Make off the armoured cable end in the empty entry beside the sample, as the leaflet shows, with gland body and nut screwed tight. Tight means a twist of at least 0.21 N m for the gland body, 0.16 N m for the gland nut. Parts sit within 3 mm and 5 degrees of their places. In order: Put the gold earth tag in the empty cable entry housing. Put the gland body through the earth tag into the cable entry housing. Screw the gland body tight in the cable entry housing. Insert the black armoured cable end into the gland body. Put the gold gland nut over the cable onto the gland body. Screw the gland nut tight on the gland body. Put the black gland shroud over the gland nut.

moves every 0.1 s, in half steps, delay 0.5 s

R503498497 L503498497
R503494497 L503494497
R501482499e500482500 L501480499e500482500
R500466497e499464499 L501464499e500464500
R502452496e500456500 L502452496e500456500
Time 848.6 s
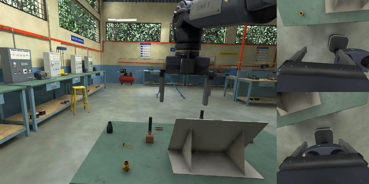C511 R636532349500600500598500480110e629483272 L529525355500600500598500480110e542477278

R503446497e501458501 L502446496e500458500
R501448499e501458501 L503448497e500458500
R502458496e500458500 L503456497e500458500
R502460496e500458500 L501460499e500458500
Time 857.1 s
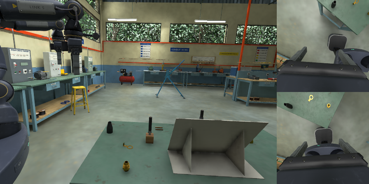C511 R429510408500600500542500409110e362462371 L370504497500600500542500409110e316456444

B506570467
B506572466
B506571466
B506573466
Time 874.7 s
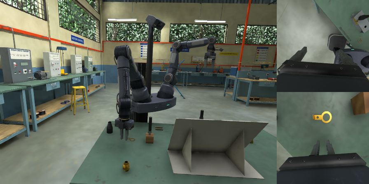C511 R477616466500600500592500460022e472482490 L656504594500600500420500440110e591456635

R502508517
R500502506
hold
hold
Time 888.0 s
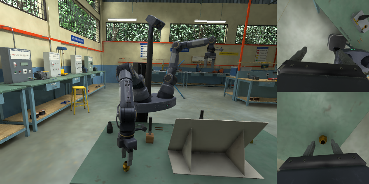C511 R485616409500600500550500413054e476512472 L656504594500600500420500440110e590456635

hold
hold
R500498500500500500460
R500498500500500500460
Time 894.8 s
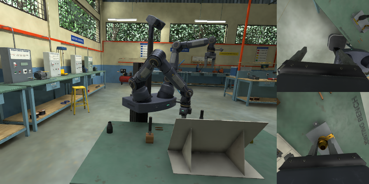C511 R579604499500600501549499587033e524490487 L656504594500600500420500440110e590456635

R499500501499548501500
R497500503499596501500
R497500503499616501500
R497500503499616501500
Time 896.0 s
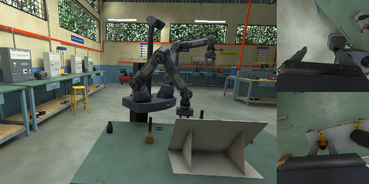C511 R579606499501600500592500462033e534483499 L656504594500600500420500440110e590456635

R497500503501612501500
R497500503501614501500
R497500503501614501500
R496500501501618501500
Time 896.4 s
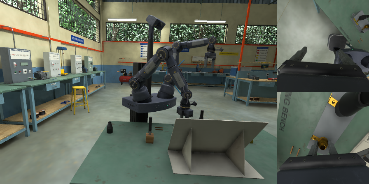C511 R580606499501600500529500404033e539480507 L656504594500600500420500440110e590456635

R497500503501614501500
R497500503500614500500
R497500503500616500500
R497500503501614499500
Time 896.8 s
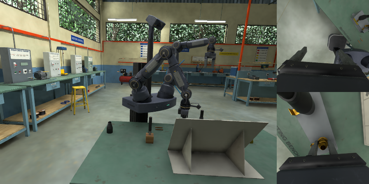C511 R580606499500600500446500416033e545479515 L656504594500600500420500440110e590456635

R496500504500614500500
R496500504500614500500
R496500504500614500500e529514547
R496500504500616500500
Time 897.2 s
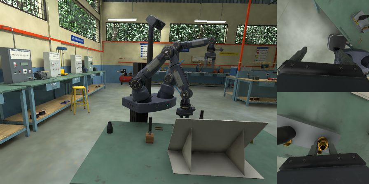C511 R579606498500600500401500488033e550479524 L656504594500600500420500440110e590456635

R497500503500614500500
R497500503500616500500
R497500503500616500500
R497500503500606500500
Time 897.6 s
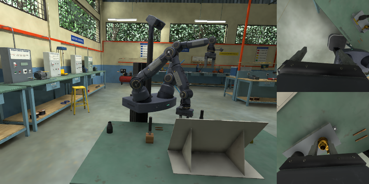C511 R579606499500600500427500568033e556481533 L656504594500600500420500440110e590456635

R497500503500568500500
hold
R497500503500502500500
R497498503500500500500
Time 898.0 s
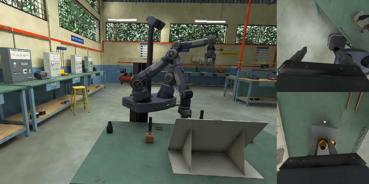C511 R579606499500600500504500600033e561485543 L656504594500600500420500440110e590456635

hold
hold
R497500503500498500514
R497500503500498500511
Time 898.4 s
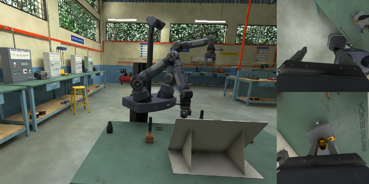C511 R579606499500600500534500594033e563487546 L656504594500600500420500440110e590456635

hold
hold
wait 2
R497498500500492500500
R497490497500452500500
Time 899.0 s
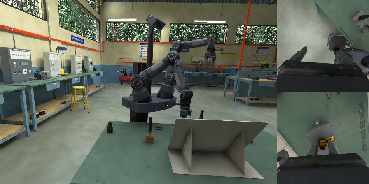C511 R579606499500600500535500594033e563487546 L656504594500600500420500440110e590456635

R497484497500408500500
R499488499500388500500
R499496501501386499500
R500498500501386499500
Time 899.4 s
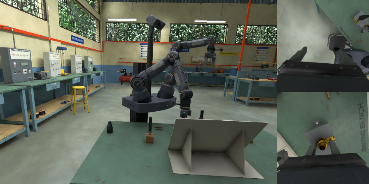C511 R579606499500600500534500594044e563487546 L656504594500600500420500440110e590456635

R499498499500384500500
R499498499500384500500
R499498501501384499500
R499498501501386499500
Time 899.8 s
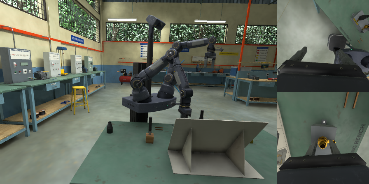C511 R579604499499600500467500595044e557482538 L656504594500600500420500440110e590456635

R499500501500384500500
R499500501500386500500
R499498501500386500500e479498465
R499498501501384499500
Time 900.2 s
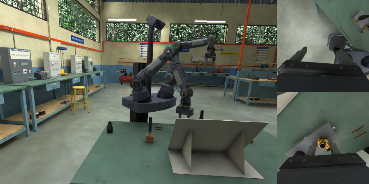C511 R579604499500600500407499536044e552479528 L656504594500600500420500440110e590456635

R497500503501386499500
R497500500500386500500
R497498500500386500500
R497498503500386500500
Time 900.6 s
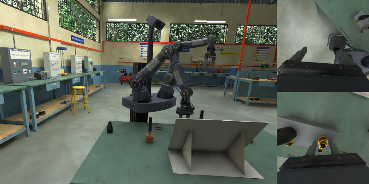C511 R579604499499600500413500450044e546478520 L656504594500600500420500440110e590456635

R497498503501384499500
R497500503501388499500
R497500500500384500500
R496498501499384499500
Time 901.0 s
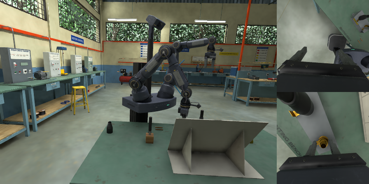C511 R579604499500600500481500402044e541478511 L656504594500600500420500440110e590456635

R496498501501388499500
R496498501500384500500e478516469
R497500500500382500500
R497500500500386500500
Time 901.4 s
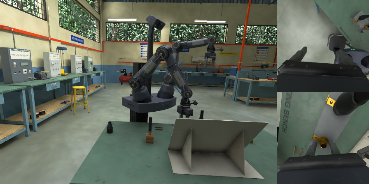C511 R579604499500600501564501423044e535481502 L656504594500600500420500440110e590456635

R497500500501386499500
R497500500501386499500
R497500500500392500500
R497498500500434500500
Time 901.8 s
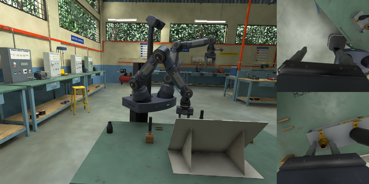C511 R579604499499600500600501500044e530485495 L656504594500600500420500440110e590456635

hold
hold
hold
R499500501500500500460
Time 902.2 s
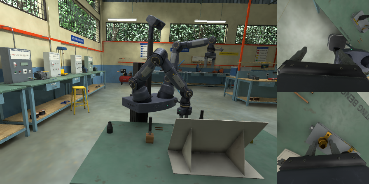C511 R579604499499600500565500576044e525490488 L656504594500600500420500440110e590456635

R499500501500500500460
R499498501499500499460
hold
hold
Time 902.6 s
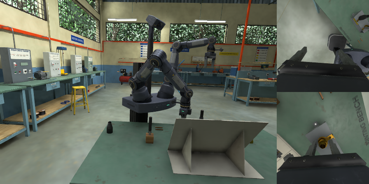C511 R579604499499600500549500587044e525490488 L656504594500600500420500440110e590456635

R497500500500500500468
hold
hold
R499500501501526499500
R499500501501572499500
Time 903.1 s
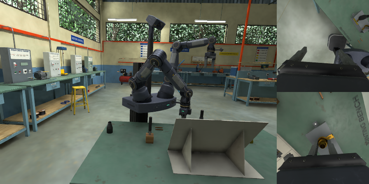C511 R579604499500600500549500587028e525490488 L656504594500600500420500440110e590456635

R499500501500604500500
R499500501500614500500
R499500501500616500500
R499500501500614500500
R499500501500616500500
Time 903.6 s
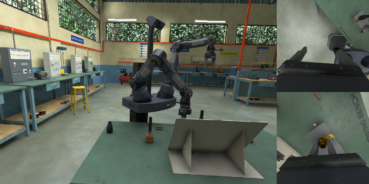C511 R579604499500600500570500572028e526488489 L656504594500600500420500440110e590456635

R499500501501616501500e528482540
R497500500501618501500
R496500501499618501500
R496500501499614501500
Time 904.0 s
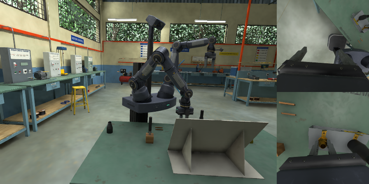C511 R579604499500600500600500494028e531484496 L656504594500600500420500440110e590456635

R496500501501614501500
R496500501501616501500
R496500501501616501500
R496500501501614501500
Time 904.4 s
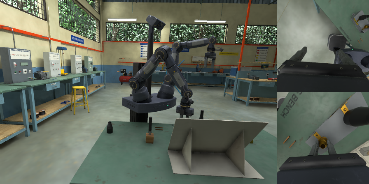C511 R580604499500600500558500419028e537480505 L656504594500600500420500440110e590456635

R494500503501614501500
R494500503501614501500
R496500504501614501500
R496500504501614501500
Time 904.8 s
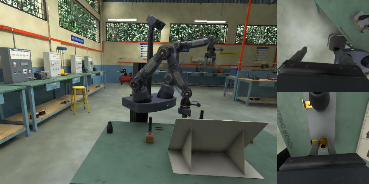C511 R580604499500600500475500403028e542478513 L656504594500600500420500440110e590456635

R496500504500614500500
R496500504500616500500
R496500504501614501500
R496500504501616501500
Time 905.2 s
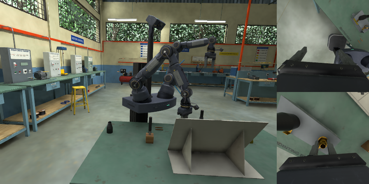C511 R579604498500600500410500457028e547478521 L656504594500600500420500440110e590456635

R496500504500616500500
R497500505500614500500
R498500504501616501500
R498500504501614501500
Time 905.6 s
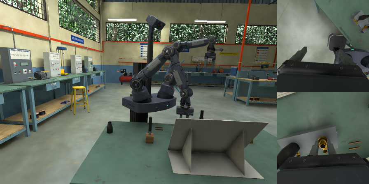C511 R579605498500600500409500541028e552479530 L656504594500600500420500440110e590456635

R498500504500612500500
R498500504500588500500
R499498501500542500500
hold
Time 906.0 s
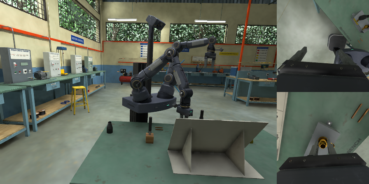C511 R579605499500600500474500596028e558482540 L656504594500600500420500440110e590456635

hold
R499498501500498500514
R499498501500498500509
hold
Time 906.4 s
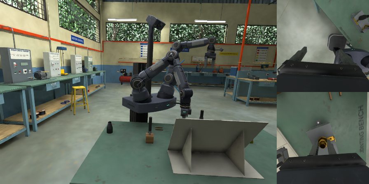C511 R579605499500600500534500594028e562486547 L656504594500600500420500440110e590456635

hold
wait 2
R497500500500492500500
R497500500500452500500
R497500500500408500500
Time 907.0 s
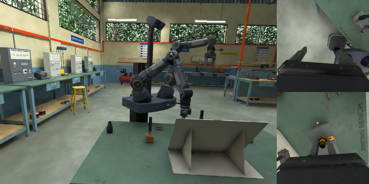C511 R579605499500600500534500594037e562486547 L656504594500600500420500440110e590456635

R496500498500388500500
R499498499500386500500e480482459
R499498499501384499500
R497498500501384499500
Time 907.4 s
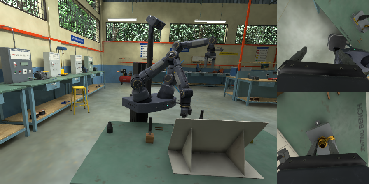C511 R579605499500600500527500596037e561485545 L656504594500600500420500440110e590456635

R497498500500384500500
R500498500500386500500
R500500500500386500500
R499500501501384499500
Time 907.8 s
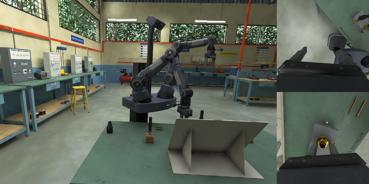C511 R579605499499600500448500585037e556481536 L656504594500600500420500440110e590456635

R497498503501384499500
R499498501500384500500
R499498501500386500500
R499500501500388500500
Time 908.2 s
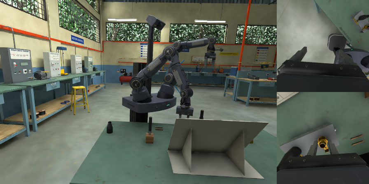C511 R579605499500600500401500514037e551479526 L656504594500600500420500440110e590456635

R496500501500386500500
R496498501501384499500
R497498503501384499500
R497500503500384500500e479508468
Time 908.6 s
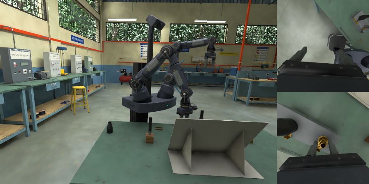C511 R580605499500600500426500433037e545478517 L656504594500600500420500440110e590456635

R499500501500386500500
R497498500500388500500
R497498500500384497500
R496498501501386499500
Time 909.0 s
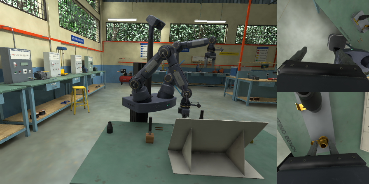C511 R579605499500600501504501400037e539479508 L656504594500600500420500440110e590456635

R496500501500386500500
R497500500500386500500
R496500501500384500500
R497498500501384499500
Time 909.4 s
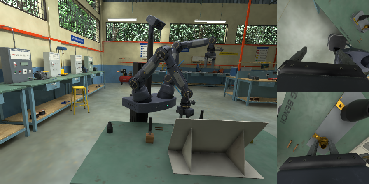C511 R579605499500600500579500439037e534482500 L656504594500600500420500440110e590456635

R497500500501386499500
R497500500499392499500
R497498500499432499500
hold
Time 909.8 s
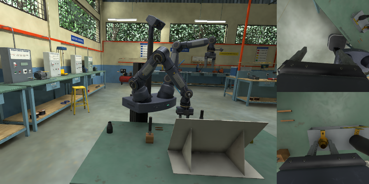C511 R579605499499600500598501521037e529486493 L656504594500600500420500440110e590456635

hold
hold
R499500501500500500463
hold
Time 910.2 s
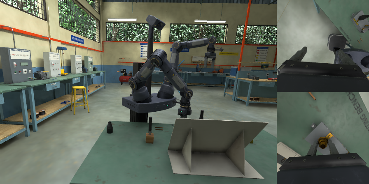C511 R579605499500600500553500585037e525490488 L656504594500600500420500440110e590456635

hold
hold
hold
hold
hold
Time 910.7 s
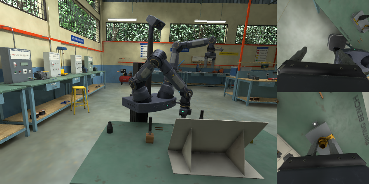C511 R579605499500600500549500587037e525490487 L656504594500600500420500440110e590456635

hold
R499498501500526500500
R497498503500572500500
R499498501500606500500
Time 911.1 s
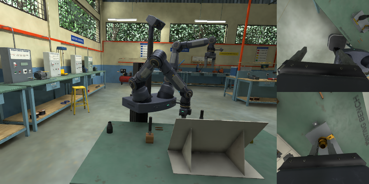C511 R579605499500600500549500587028e525490487 L656504594500600500420500440110e590456635

R499498501500616500500
R499498501500616500500e526476535
R499498501500616500500
R499498501500616500500
R499498501500616500500
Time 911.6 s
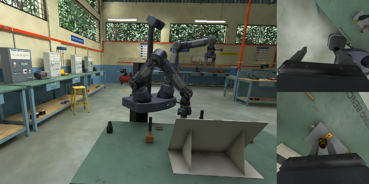C511 R579605499500600500583500556028e527488491 L656504594500600500420500440110e590456635

R499498501500614500500
R496498501500618500500
R496498501501618501500
R496498501500616503500
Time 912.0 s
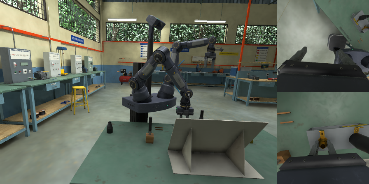C511 R579605499500600500596500472028e532483498 L656504594500600500420500440110e590456635

R496498501500614503500
R496498501501614501500
R496498501500614500500
R496498501500616500500
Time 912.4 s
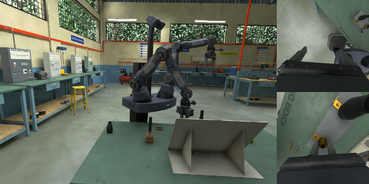C511 R580605499501600500540500408028e538480506 L656504594500600500420500440110e590456635

R494498503501616501500
R494498503501614501500
R496498504500616500500
R496498504500614500500
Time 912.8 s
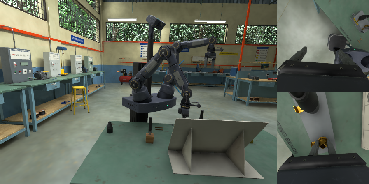C511 R580605499500600500456500410028e543478514 L656504594500600500420500440110e590456635

R496498504501614501500
R496498504501616501500
R496498504500616500500
R496498504500614500500e530516551
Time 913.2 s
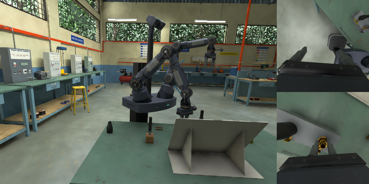C511 R579605498500600500403500477028e548478523 L656504594500600500420500440110e590456635

R496498504500614500500
R498498504500614500500
R498498504501616501500
R498498504501616501500
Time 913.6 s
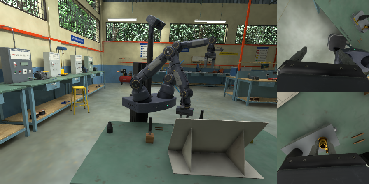C511 R579605498500600500420500560028e554480532 L656504594500600500420500440110e590456635

R497498503500592500500
R499498501500540500500
R499498501500510500500
hold
